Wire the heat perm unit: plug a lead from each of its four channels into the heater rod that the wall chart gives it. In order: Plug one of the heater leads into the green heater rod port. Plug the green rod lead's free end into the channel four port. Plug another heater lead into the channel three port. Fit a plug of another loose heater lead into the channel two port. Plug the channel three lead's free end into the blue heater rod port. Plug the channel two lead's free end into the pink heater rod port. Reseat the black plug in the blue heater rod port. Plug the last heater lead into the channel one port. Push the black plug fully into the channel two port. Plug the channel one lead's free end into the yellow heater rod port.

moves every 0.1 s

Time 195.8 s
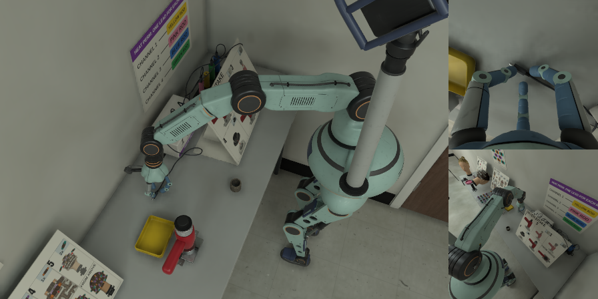C554 R438814431494599486541516590026t500479646i518511646m481511646e517710450

R499506499
R500505499
R501505500
Rt500499501
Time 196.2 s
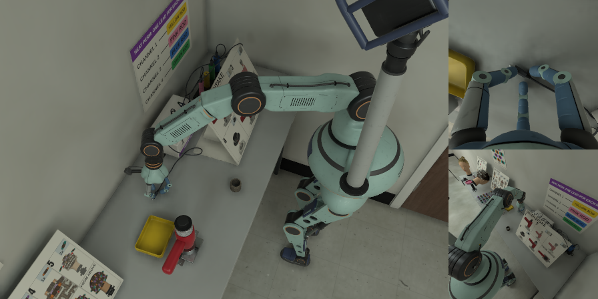C554 R438815430493599485541516590026t500480646i518511646m481511646e517711450

R500505500
R500505499
R500505498t500498502
R500505497t500497502
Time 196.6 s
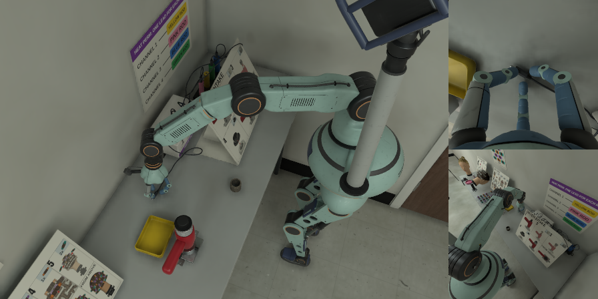C554 R437815430493599485541517590024t500482645i518511646m481511646e517711450

R500505497t500495502
R500505497t500494503
Rt500493503
R500504499t500494503
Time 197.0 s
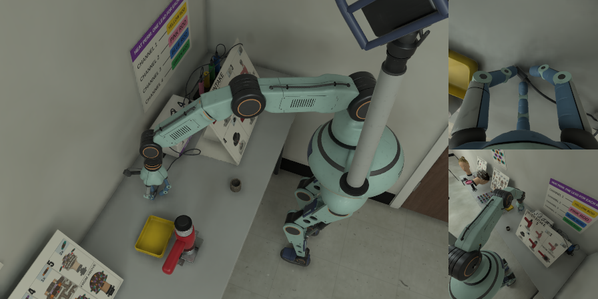C554 R437815429493599485541517590026t500479646i518511646m481511646e517712449

hold
hold
Rt500496502
hold
Rt500500501i496498500m504498500
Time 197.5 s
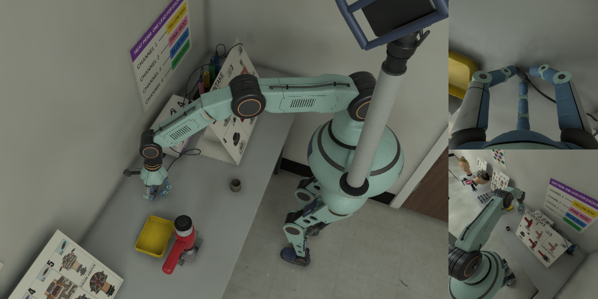C554 R437815429493599485541517590027t500478647i518511646m482511646e517712449

Rt500501500
Ri496498500m504497500
Ri496497500m504497500
Ri496497500m504497500
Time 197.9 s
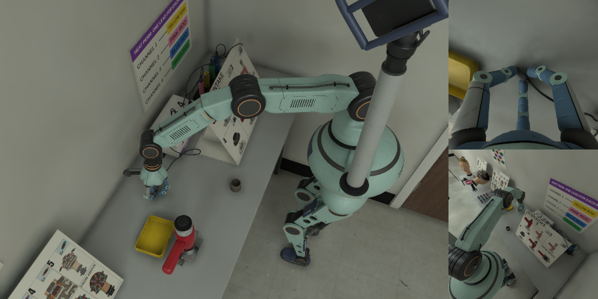C554 R437815429493599485541517590019t500479647i514508647m486508647e517713449

Ri496497500m504498500
Ri499500500m505498500
Rt500501499i498499499m501500499
Rt500505498i494497497m505497497
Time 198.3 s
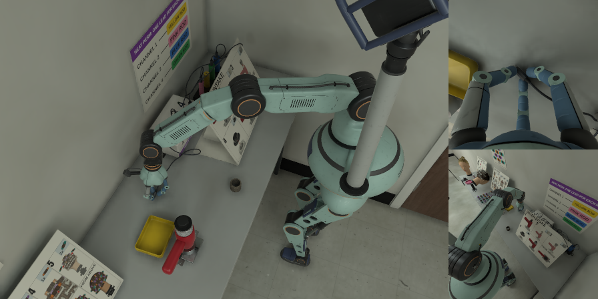C554 R437815429493599485541517590017t500479646i513507647m488507647e517713449

Rt500506498i491495496m506496496
R501502500
R501500500
R500496500t500506498i492495495m508496496
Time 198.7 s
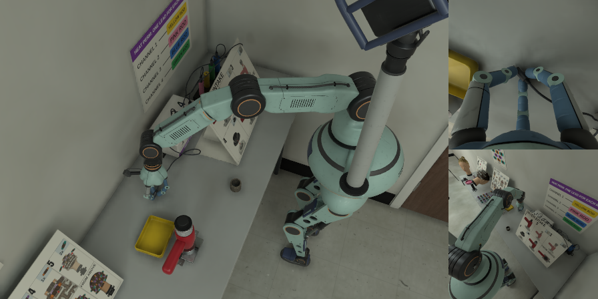C554 R437815428493599485541516590014t500480646i511506647m488506646e517712449

R499492499t500507498i491495495m509496495
R499488498i491495495m510496495
R500485497t500505498
R500485498t500506497i497496498m504496498
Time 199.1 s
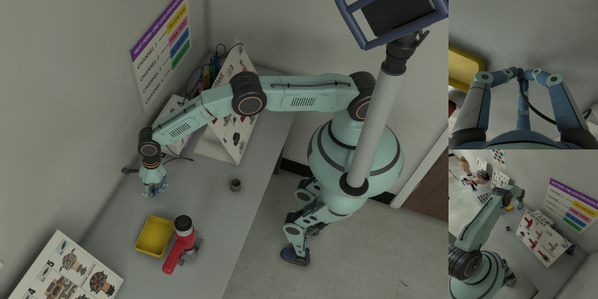C554 R437809428493599485541516590007t500482646i507505645m493505644e517709449

R499487499m503496498
R499491499
R500494499
R500496500
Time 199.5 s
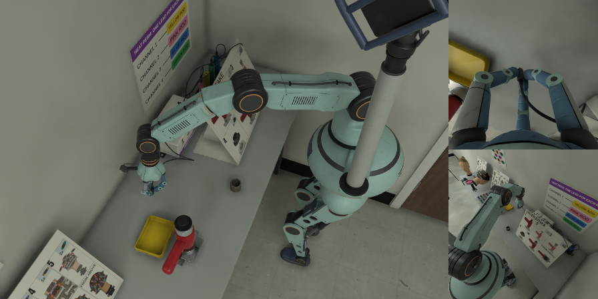C554 R436806427493599486541516590008t500482646i508505645m493505645e518707449

hold
R500500500
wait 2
R500487502500503500500t500512494i491492493m509491493
R501473507500508500500t500517491i485488488m515487488
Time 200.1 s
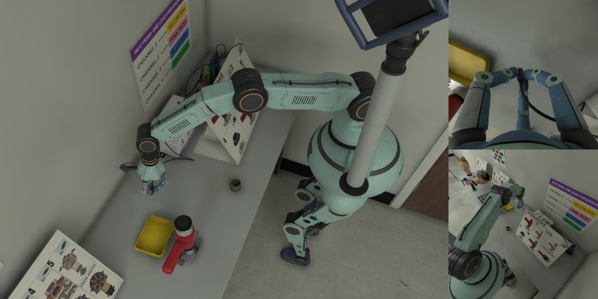C554 R436803428493599486542516589007t500482646i507504644m493505644e518705449

R504460518499514500500t500518491i484488488m516487488
R506452529498519500500t500519490i484488488m516487487
R509449537498522501500t500520489i484488488m516487487
R511453540499522500500t500521488i483487487m517487486
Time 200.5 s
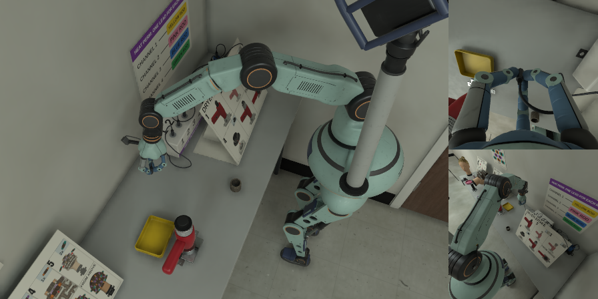C554 R439784439488598486564519574005t500482646i506503643m494503644e524685455

R513458544500520499500t500522488m518486486
R515463548500518498500
R517470552501517498500
R518477555501516498500
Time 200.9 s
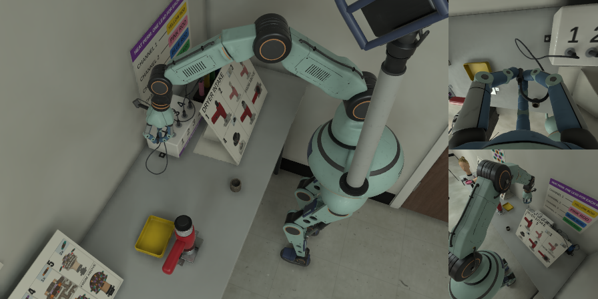C554 R446768459486598490583518553005t500483646i506503644m494503644e533670465

R519482557501516498500
R519485557501515497500
R519486557501514497500t500522487i484486487m517485486
R519487558501514497500
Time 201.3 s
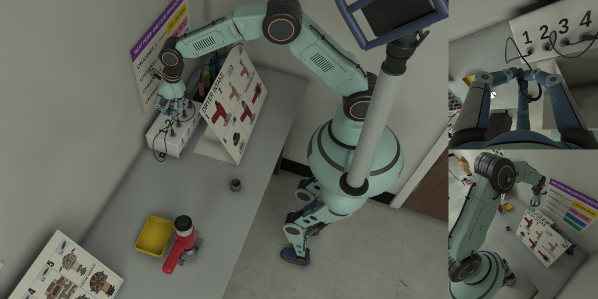C554 R454761484487599493593515533005t500482646i506503644m494503644e540663475

R520487559501515497500
R520488558501515496500
R519488558501514496500
R518490559501514497500
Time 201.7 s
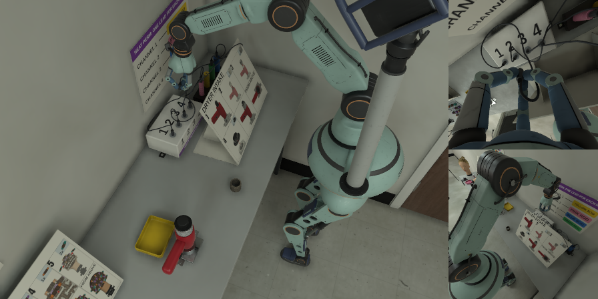C554 R464755510491599496599510512005t500482646i507503644m494503644e545661485

R518492560501515497500m516485486
R519496560500515497500
R518500559500514498500
R519503560500513498500i485486488
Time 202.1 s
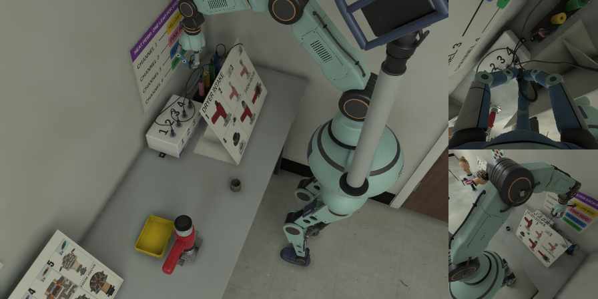C554 R472753536493600498599506490005t500482646i506503644m494503644e547663496

R521505560500512495500
R523510556499510492500
R520527543498507491500m515485487
R517542529498504491500
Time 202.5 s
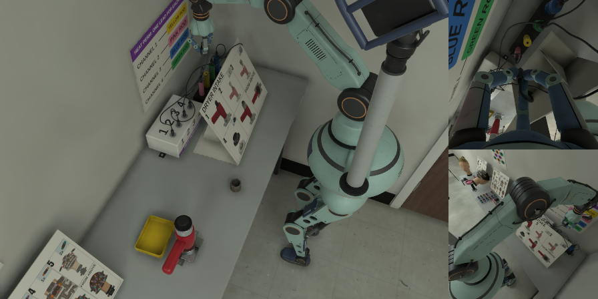C554 R482759559503600496597496475005t500482646i507503644m494503644e545675509

R510547515499503493500
R504541505500502496500
R502533501
R501524500500501500500t500523486i486486489m514485487
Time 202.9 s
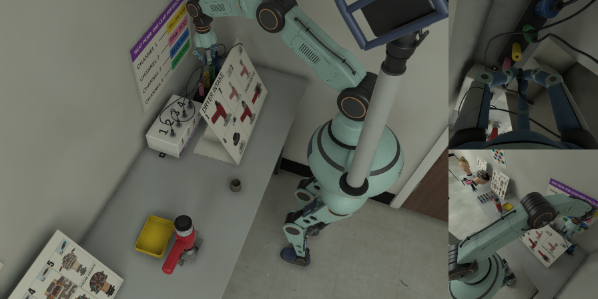C554 R485777563510599494595489472005t500482646i507503644m494503644e541686514

R500516500500501500500
R500511500
R500506500
R500503500
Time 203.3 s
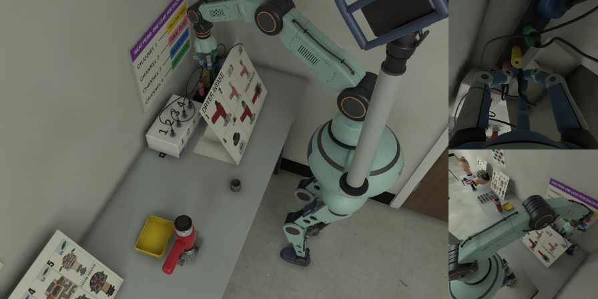C554 R485782563510599494595489471005t500482645i507503644m494503644e541688515

hold
hold
hold
R499502500501500502500t500527482i484485486m516483485
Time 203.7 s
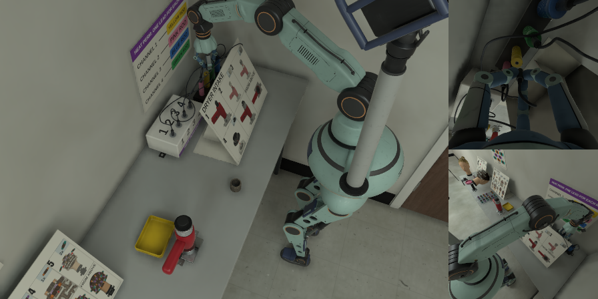C554 R485783563510599494595489471005t500482645i507503644m494503644e541689515

R498504500502500505500t500528482i484484486
R498504500503500506500t500526483
R499503500503500505500
R499505499501500503500
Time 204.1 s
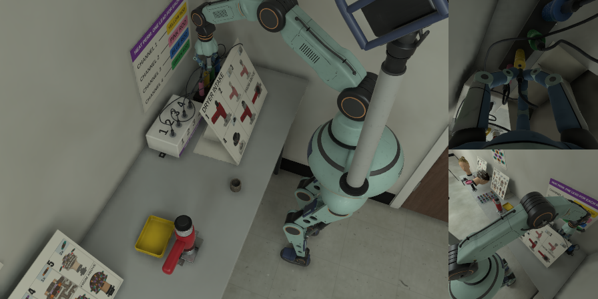C554 R484784563503600498596497471005t500483645i507503644m494503644e542685514

R499505500
R500505500
R500504500
R500504500
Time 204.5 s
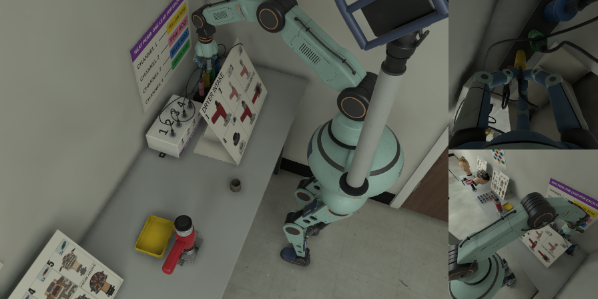C554 R484787563502600497596497471005t500483645i507503644m494503644e542685514

R500504500
R500504500
R500505500
R500506500i485484487m515482485
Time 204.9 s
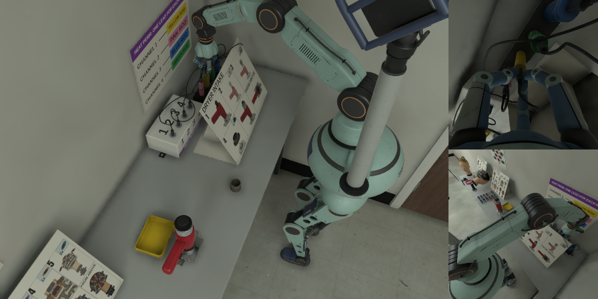C554 R484788563502600498596498471005t500483645i507503644m494503644e542686515

R500508499500500500500
R500510499
R500511499
R500514500
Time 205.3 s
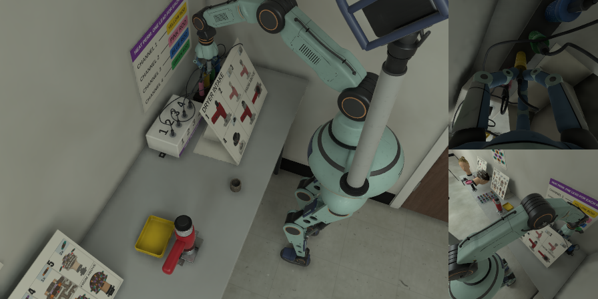C554 R484789563501600498596498471005t500483645i506503644m494503643e541686515

R500515500t500523488i475487480m524487480
R500513499
R500514499
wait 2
R501514499
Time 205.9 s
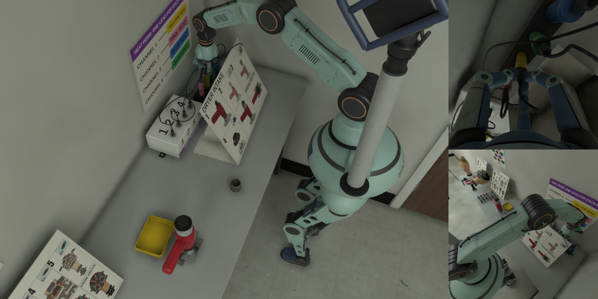C554 R484790563500600499596499471004t500484644i505505643m494504642e541687515

R500514499
R500510500
R500504500
R500500500
R500498500
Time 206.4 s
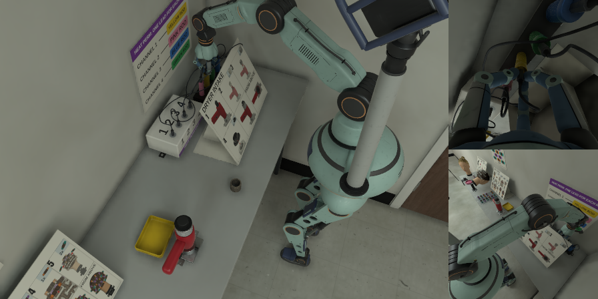C554 R484789563501600498596498471004t500484645i505505644m494504643e541687515

R500498500
Rt500517492i483487486m518489487
Rt500517491i482487485m519488486
Rt500520489i479485482m522487483
Rt500522487i477484479m524485480
R500498500
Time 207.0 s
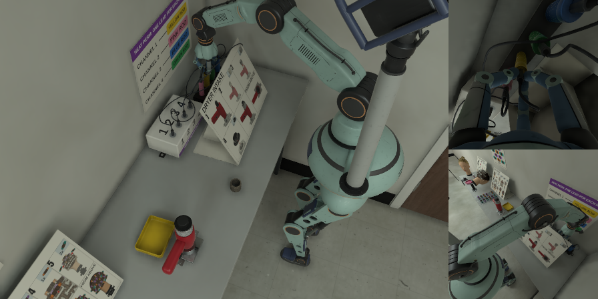C554 R484789563502600498596498471005t500483645i505505644m494504643e541687515

R500497500
hold
hold
R500499500t500512494i487491490m513492491
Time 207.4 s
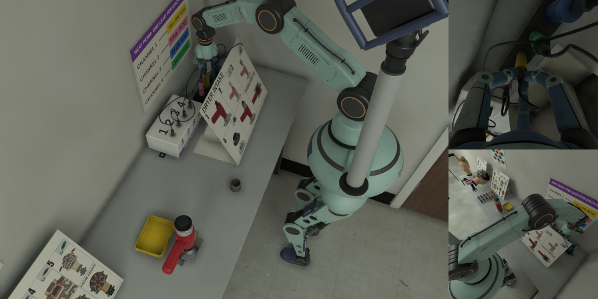C554 R484789563502600498596498471004t500483645i505505644m494504643e541687515

R500500500t500501500i499500500m501500500
Rt500498500i502501500m498501500
R499500500t500496500i503502500m497502500
R498499500t500490500i513506501m488506501
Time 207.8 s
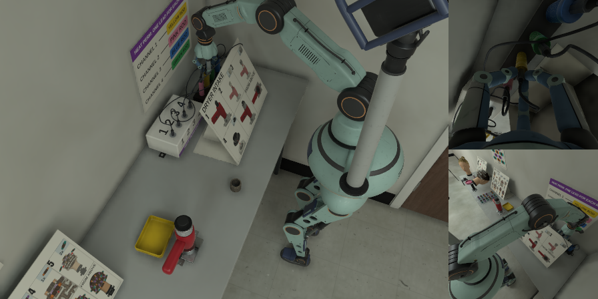C554 R483789563502600498596498471011t500480646i508508645m491506644e541687515

R498497500t500489500i515506501m484508501
R499492500t500495500i514506501m486507502
R499486500t500500501i508503501m493504502
R499478500
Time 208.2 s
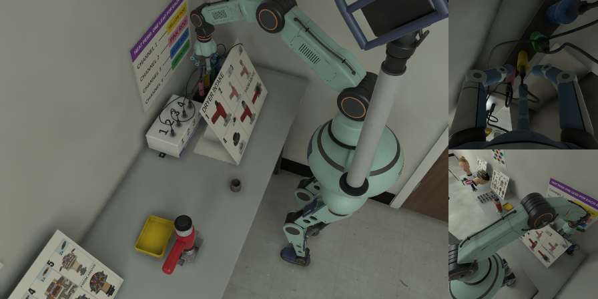C554 R483784563502600498596498471037t500473646i522513646m477513646e542686514

R499469500
R500459501
R501452500
R502450500
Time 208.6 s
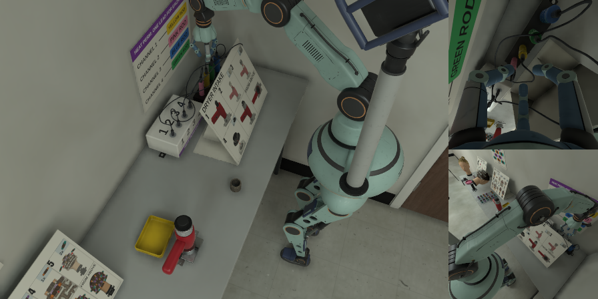C554 R483765563501600498596498471036t500474647i523513646m477513647e545678512

R504449499
R505454499
R506460499
R505471499
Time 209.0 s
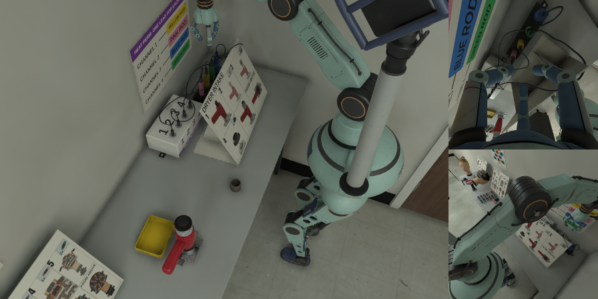C554 R485746563501600498596498471036t500474647i523513646m477513647e549671509

R503481499
R502491499
hold
hold
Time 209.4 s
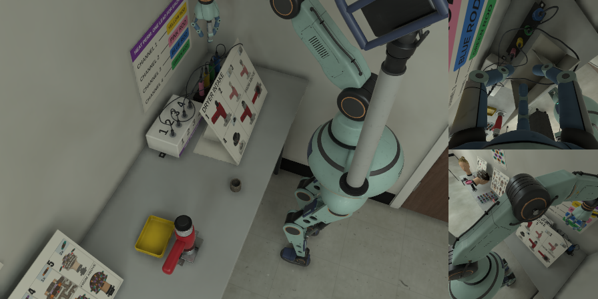C554 R486743563502600498596498471036t500474647i523513646m477513647e550669508

hold
hold
hold
hold
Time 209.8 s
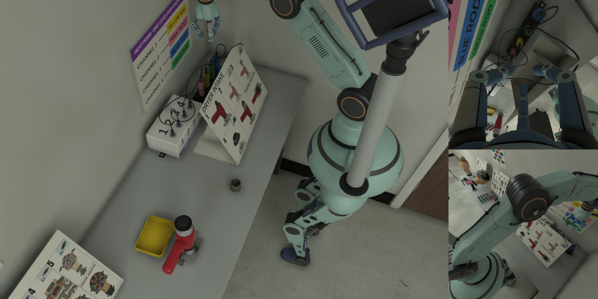C554 R486743563502600498596498471036t500474647i523513646m477513647e550669508

hold
hold
hold
hold
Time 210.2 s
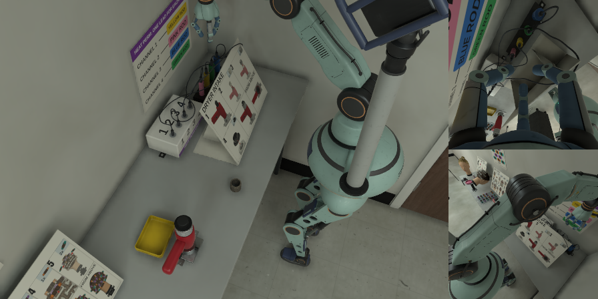C554 R486743563502600498596498471036t500474647i523513646m477513647e550669508

done
